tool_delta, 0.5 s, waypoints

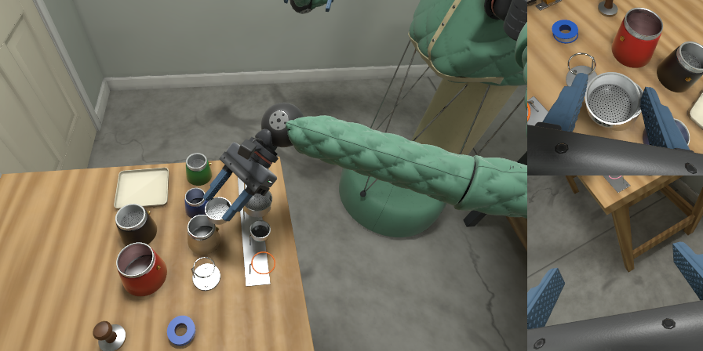R 136 479 995, -24 61 -75, -96 -3 28, 110. L -75 608 393, -61 58 -54, -66 1 75, 54. Camera 757, 2 79 61, 100 -3 0

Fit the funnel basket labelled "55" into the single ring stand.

R500500500500500500500 L531452575510500493496
